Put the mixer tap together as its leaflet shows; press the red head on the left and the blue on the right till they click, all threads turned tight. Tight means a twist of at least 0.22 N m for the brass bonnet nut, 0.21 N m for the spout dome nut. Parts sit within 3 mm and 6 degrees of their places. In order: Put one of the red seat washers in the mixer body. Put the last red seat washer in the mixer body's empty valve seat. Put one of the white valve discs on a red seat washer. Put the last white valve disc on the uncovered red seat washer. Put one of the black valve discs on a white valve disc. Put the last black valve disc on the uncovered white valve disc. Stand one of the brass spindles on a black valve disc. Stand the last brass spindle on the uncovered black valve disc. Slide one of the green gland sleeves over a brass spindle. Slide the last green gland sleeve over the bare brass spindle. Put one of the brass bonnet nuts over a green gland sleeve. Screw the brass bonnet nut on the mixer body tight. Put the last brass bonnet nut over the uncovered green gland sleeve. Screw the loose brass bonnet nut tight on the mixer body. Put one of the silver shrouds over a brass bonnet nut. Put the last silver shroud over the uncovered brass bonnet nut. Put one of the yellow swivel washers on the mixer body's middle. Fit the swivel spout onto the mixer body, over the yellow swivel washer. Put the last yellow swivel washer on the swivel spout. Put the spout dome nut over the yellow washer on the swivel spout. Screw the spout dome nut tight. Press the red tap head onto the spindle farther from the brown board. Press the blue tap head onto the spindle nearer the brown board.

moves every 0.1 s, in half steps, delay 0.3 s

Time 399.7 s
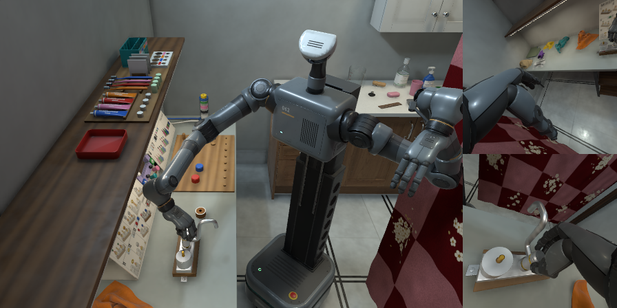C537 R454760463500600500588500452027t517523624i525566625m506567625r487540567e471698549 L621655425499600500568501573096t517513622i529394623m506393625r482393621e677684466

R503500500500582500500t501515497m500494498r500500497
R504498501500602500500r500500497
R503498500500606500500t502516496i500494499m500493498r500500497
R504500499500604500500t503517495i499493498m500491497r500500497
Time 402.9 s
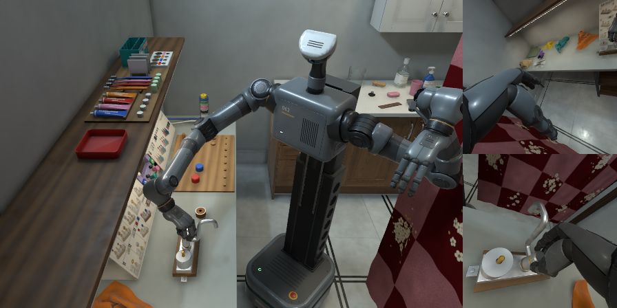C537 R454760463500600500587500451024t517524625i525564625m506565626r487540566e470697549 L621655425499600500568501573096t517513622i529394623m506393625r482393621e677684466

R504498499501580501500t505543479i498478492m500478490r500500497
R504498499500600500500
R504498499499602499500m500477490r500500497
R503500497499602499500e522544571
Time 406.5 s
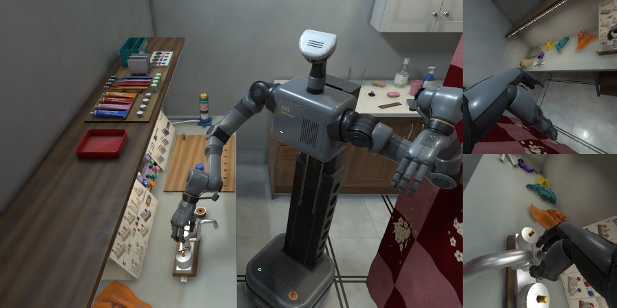C537 R455761462500600500445500417043t516517623i526576624m506577624r487540567e482719572 L621655426499600500568501573096t517513622i529394623m506393625r482393621e677684466

R499498504500474500500
R497498503500466500500
R499498501500464500500
R500498500500464500500
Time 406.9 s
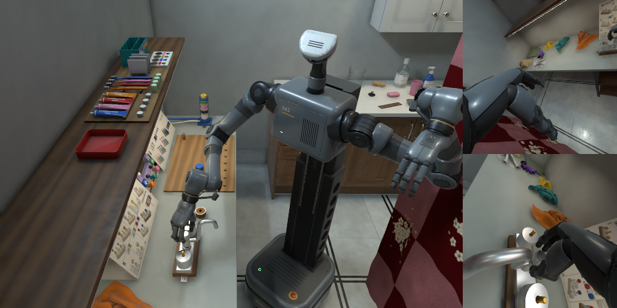C537 R455760463500600500453500412043t516517623i526576624m506577624r487540567e481718573 L621655425499600500568501573096t517513622i529394623m506393625r482393621e677684466

R500500500500466500500
R501500501499466499500
R501498501499464499500
R499500501500464500500
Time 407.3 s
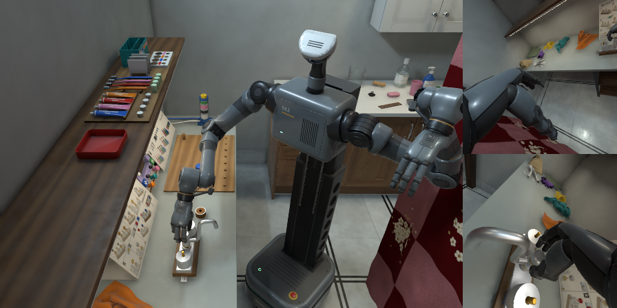C537 R455760463500600500477500403043t516517623i526576624m506577624r487540567e476713575 L621655425499600500568501573096t517513622i529394623m506393625r482393621e677684466

R499500501500466500500
R500500500500466500500
R500500500500464500500
R501500501501464499500
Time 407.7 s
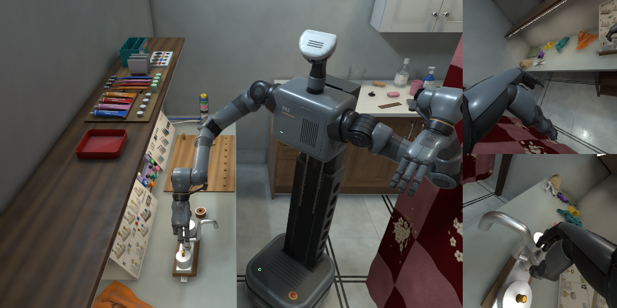C537 R455760463500600500504500400043t517517623i526576624m506577624r487540567e473709574 L621655425499600500568501573096t517513622i529394623m506393625r482393621e677684466

R499500501500466500500
R500500500500476500500
hold
R500498500500498500500
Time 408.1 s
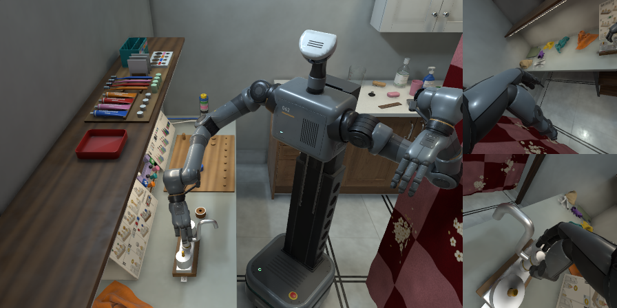C537 R455760463500600500529500404043t517517623i526576624m506577624r487540567e470705570 L621655425499600500568501573096t517513622i529394623m506393625r482393621e677684466

hold
hold
hold
hold
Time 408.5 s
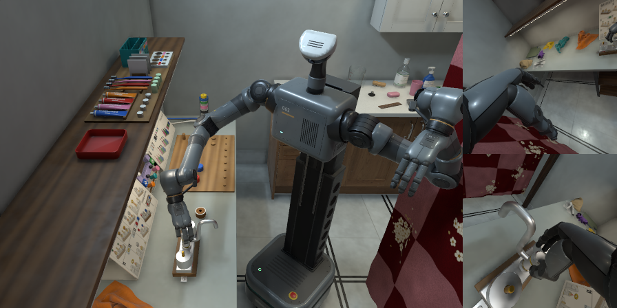C537 R455760463500600500534500406043t517517623i526576624m506577624r487540567e470705569 L621655425499600500568501573096t517513622i529394623m506393625r482393621e677684466

hold
hold
R500502503
R499504501
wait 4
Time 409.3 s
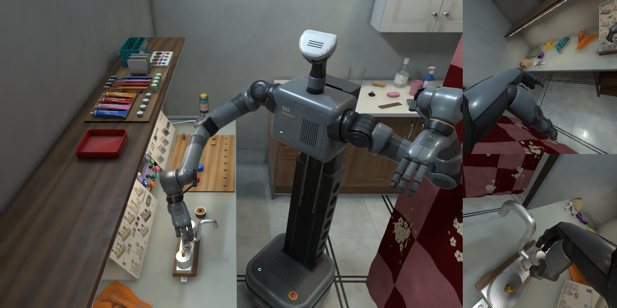C537 R454761464500600500534500406043t517517623i526576624m506577624r487540567e470705570 L621655425499600500568501573096t517513622i529394623m506393625r482393621e677684466

R499500501t500502500i500498500m500498500
Rt500504500i500496500m500496500
Ri500496500m500496500
Rt500504500i500496500m500496500
Rt500504500i500496500m500496500
Ri500496500m500496500
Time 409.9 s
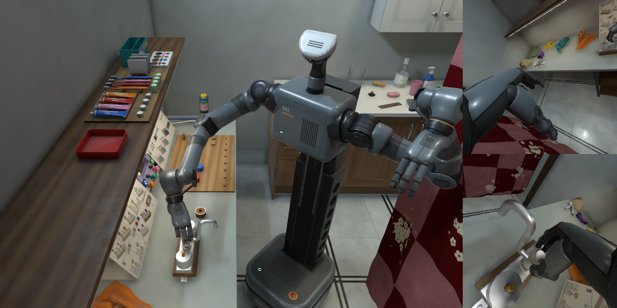C537 R454761464500600500534500406037t517520623i526573624m506573624r487540567e470705570 L621655425499600500568501573096t517513622i529394623m506393625r482393621e677684466

Rt500503500i500496500m500496500
Rt500503500i500496500m500501500
Rt500503500i500496500m500501500
Rt500504500i500501500
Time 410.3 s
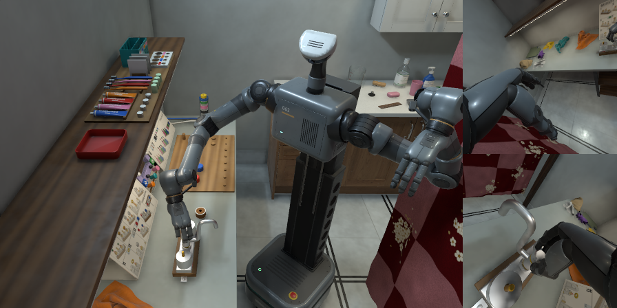C537 R454761464500600500534500406029t517524623i525568624m506570624r487540567e470705570 L621655425499600500568501573096t517513622i529394623m506393625r482393621e677684466

Rt501511497i500494498m500494498r500500499
Rt502520494i499489497m500489497r500500497
Rt503526490i499485495m500486495
Rt503528490i499484495m500485495r500500497
Rr500500497
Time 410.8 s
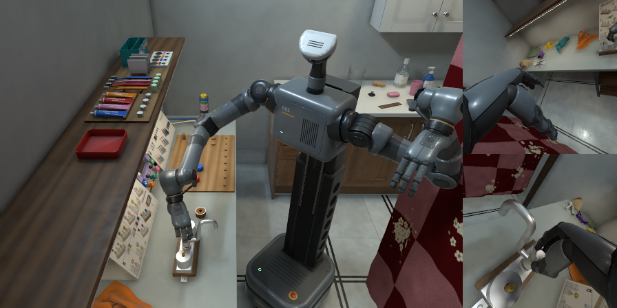C537 R454761464500600500534500406023t517527623i525566624m506569624r487541565e470705570 L621655425499600500568501573096t517513622i529394623m506393625r482393621e677684466

Rr500500497
Rt503528489r500500497
R497498500500506500500r500500497
R497500500501534501500
R499500499501566501500t504530488i499484495m500485494r500501497
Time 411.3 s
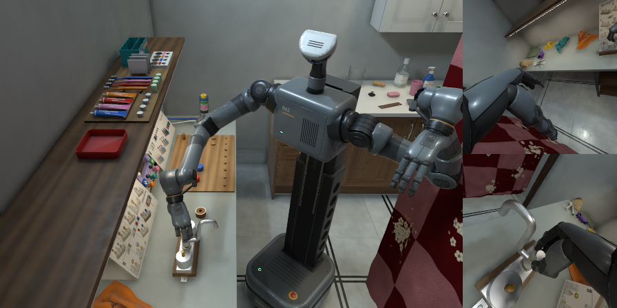C537 R454761464500600500534500406022t517528623i525565624m506568624r487541561e470705570 L621655425499600500568501573096t517513622i529394623m506393625r482393621e677684466

R499500499500582500500t506534485i499482494m500483493
R496498499497580500500t509538482i499481493m500480491
R490498498499554501500t511540481m500478490r500501499
Ri499485494m500477490
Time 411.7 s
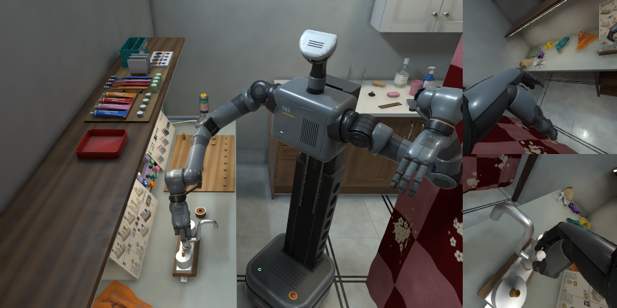C537 R455761463500600501503501400022t512528622i525564624m506569624r487541558e473709574 L621655425499600500568501573096t517513622i529394623m506393625r482393621e677684466

R482498504t505538481i499485494m500473488 L493500501
Rt500532484i499489496m500473488r500501500
Rt499525486i499487495m500477490 L491498503
R481502515t497512494i499493497m500487494r500499502 L491496506
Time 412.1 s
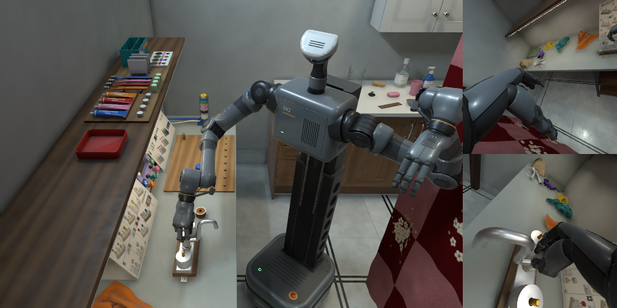C537 R457761462500600500473500404004t524541619i524554621m506568624r486542557e476713575 L622655425499600500568501573096t517513622i529394623m506393625r482393621e677684466

Rt493488504i501507501m500503499r500499505
R481502518t491471507i502517502m500512501r500498509
Rt490465507i502517502m500514501
R483506517t488460506r500499505
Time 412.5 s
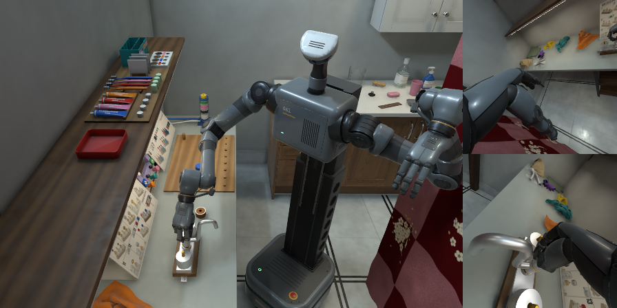C537 R456760461500600500474500404000t526549617i525559623m506563624r487542558e476713574 L621655424499600500568500573096t517513622i529394623m506393625r482393621e677684466

R487512510t487469501m500504500
R500504497t496492500i500501500 L497500500
R504500493t501505500
R509498494t503509500 L510502499
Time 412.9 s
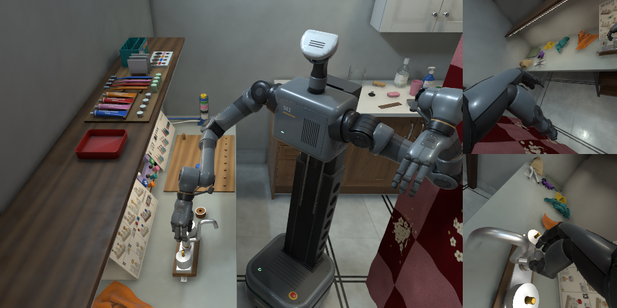C537 R454760464499600500472500404040t519519624i526576625m506576624r487541566e476713575 L621655425499600500568501573096t517513622i529394623m506393625r482393621e677684465

R506498497t502507500 L507500502
hold
hold
R497500503
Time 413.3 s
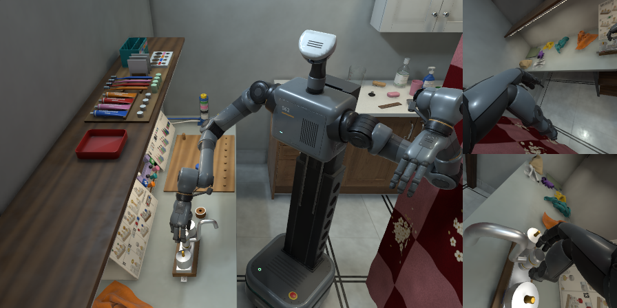C537 R454761463500600500472500404045t516515623i526577625m506577624r487540566e476713575 L621655425499600500568501573096t517513622i529394623m506393625r482393621e677684466

R499500501 L499500499
R500500503
L500500500
hold
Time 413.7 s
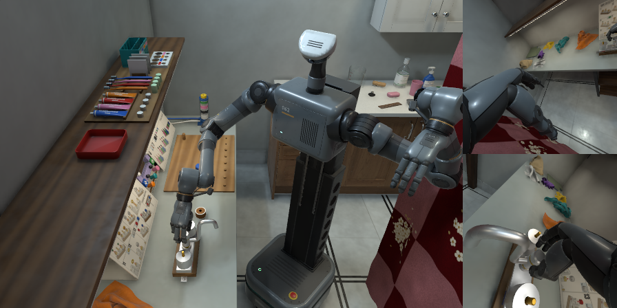C537 R454761463500600500472500404043t517517623i526577625m506577624r487540566e476713575 L621655426499600500568501573096t517513622i529394623m506393625r482393621e677684466

hold
R503500500500486500500
R506500500500472500500
R503498500500466500500
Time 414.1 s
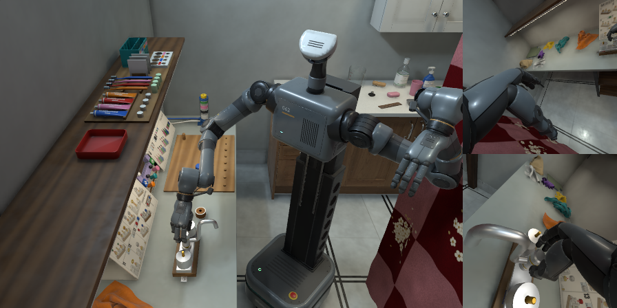C537 R454761463500600500472500404043t517517623i526577625m506577624r487540566e476713575 L621655425499600500568501573096t517513622i529394623m506393625r482393621e677684466

R500498500500466500500
R499500501500468500500
R499500501500468500500
R500500500500466500500
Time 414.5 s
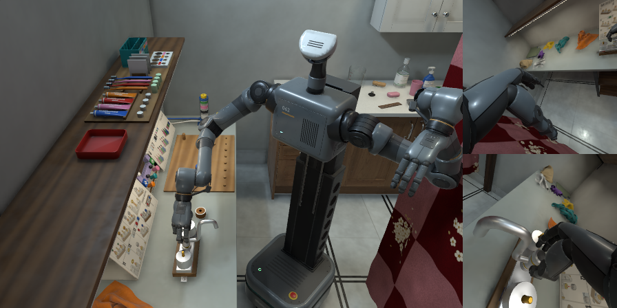C537 R455760463500600500492500400043t517517623i526577625m506577624r487540566e473709575 L621655425499600500568501573096t517513622i529394623m506393625r482393621e677684466

R500500500501466499500
R501500501501466499500
R500500500500470500500
R499500501500482500500
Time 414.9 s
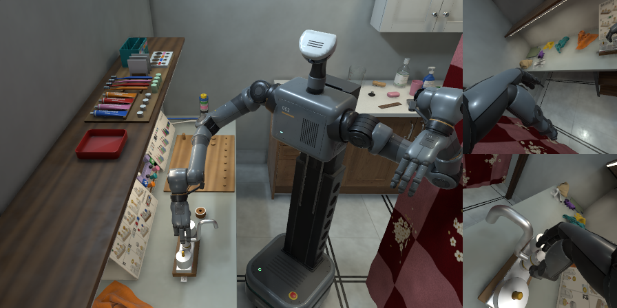C537 R455761463499600500513500401043t517517623i526577625m506577624r487540566e471706573 L621655425499600500568501573096t517513622i529394623m506393625r482393621e677684466

hold
R500500500500498500500
hold
hold
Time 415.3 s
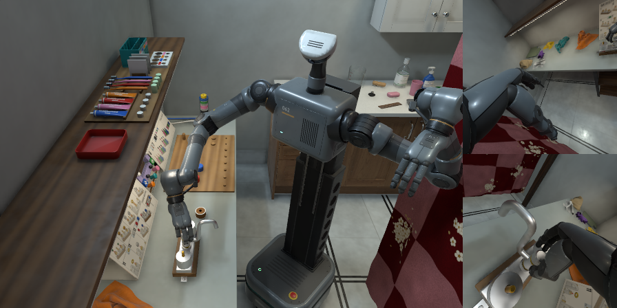C537 R454761464500600500534500406043t517517623i526577625m506577624r487540566e469703570 L621655425499600500568501573096t517513622i529394623m506393625r482393621e677684466

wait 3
R499498499t500502500i500496499m500498500
Rt500504500i499494499m500495500
Rt500504500i500495500
Rt500504500i500496500m500496500
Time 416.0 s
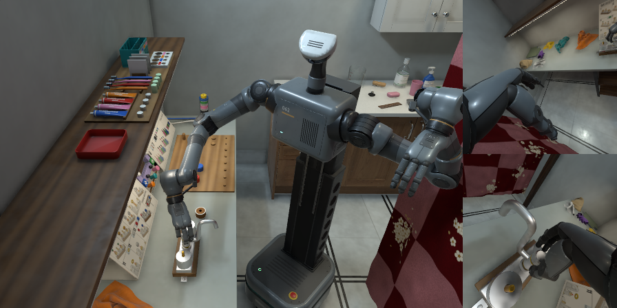C537 R454761463500600500534500406043t517517623i526576625m506577624r487540566e469703569 L621655425499600500568501573096t517513622i529394623m506393625r482393621e677684466

Rt500504500i500496500m500496500
R499500501t500504500i500496500m500496500
Rt500504500i500496500m500496500
Rt500504500i500496500m500496500
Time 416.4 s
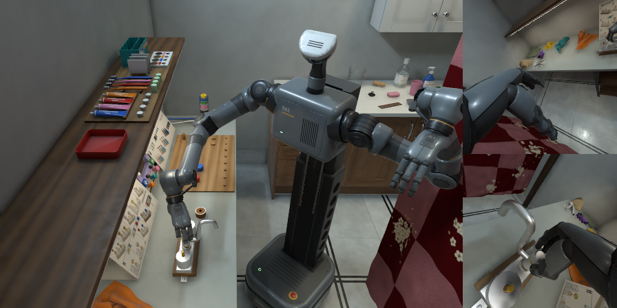C537 R454761463500600500534500406033t517521623i526570624m506572624r487540566e469703569 L621655425499600500568501573096t517513622i529394623m506393625r482393621e677684466

R500500500t500499500i500498500m500501500
Rt501515496i499493498m500493497r500500499
Rt503532488i499485495m500485494r500500497
Rt505543480i498479492m500479491
Rr500500497
Rt506542480i498479492m500478491r500500497
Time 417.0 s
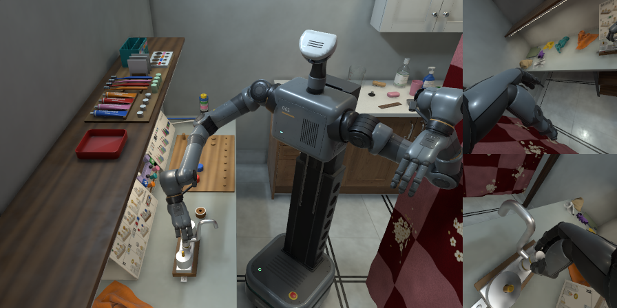C537 R454761463500600500534500406024t517526623i525566624m506568624r487540566e469703569 L621655425499600500568501573096t517513622i529394623m506393625r482393621e677684466

hold
Rm500478490r500500497
hold
R499500499500506500500r500501497
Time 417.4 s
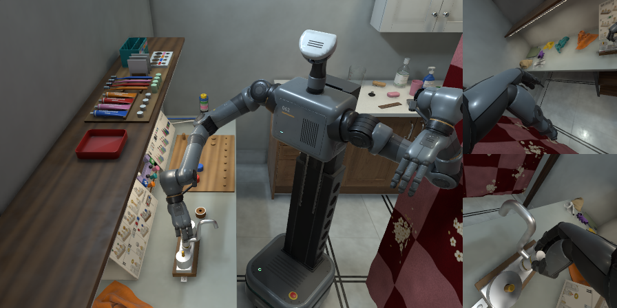C537 R454761463500600500534500406022t517527623i525564624m506567624r487540562e469703569 L621655426499600500568501573096t517513622i529394623m506393625r482393621e677684466

R499500499500536500500
R499500499500566500500
R499500499500582500500r500501498
R496500499500580500500
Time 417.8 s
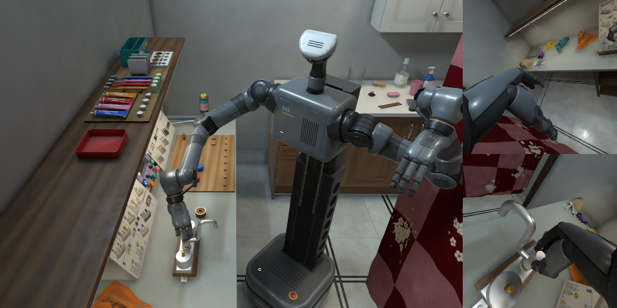C537 R454761463500600500529500404022t516527623i525564624m506567624r487541559e470704571 L621655425499600500568501573096t517513622i529394623m506393625r482393621e677684466

R493498498499552501500t514542480i499483493m500476489r500501499
R490498498499522501500
hold
R487498504t512542480i499487495 L493498501
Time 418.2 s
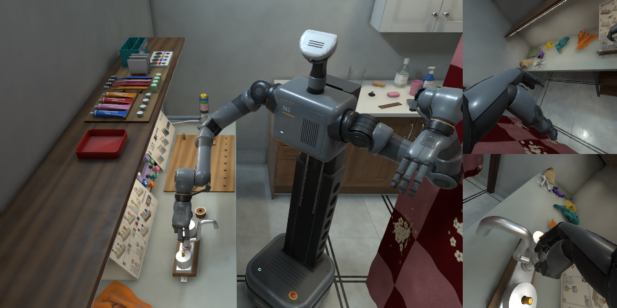C537 R456761463501600500477500403020t509528622i525560623m506569624r487542557e475711575 L621655425499600500568501573096t517513622i529394623m506393625r482393621e677684466

Rt505538481m500475488
Rt498520490i499493497m500481492
Rt495496502i500496499m500496499
Rt495485505i500498499m500505501
